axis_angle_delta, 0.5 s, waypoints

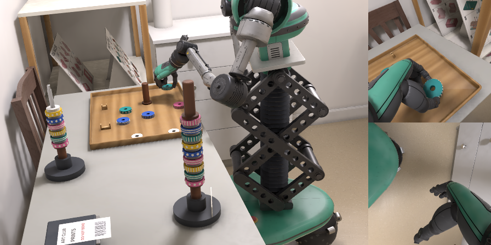R 7 -357 518, -69 16 -70, 60 -42 -69, 96, tips 15 -12 123, 21 106 124, 4 106 125, -13 107 122, -28 104 102. L 405 -49 811, -2 -36 -93, -100 7 0, 26, tips 15 -17 124, 15 -72 125, 6 -44 71, -10 -40 63, -21 -39 57. Base. Camera 242 1763 1460, 5 -91 -41, -100 -2 -7

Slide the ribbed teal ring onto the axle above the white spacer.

right position: 0.0 0.0 0.0; thumb: 0.0 0.0 0.0; index: 0.0 0.0 0.0; ring: 0.0 0.0 0.0
left position: 2.8 7.1 10.0; rotation: -0.01 -0.02 1.00 8.9; gripper: 1.2; thumb: 0.0 -0.8 -0.1; index: 0.1 0.7 -0.1; middle: 0.0 0.0 -0.5; ring: 0.0 0.0 -0.5; little: 0.0 -0.1 -0.4
base: 0.0 0.0 0.0
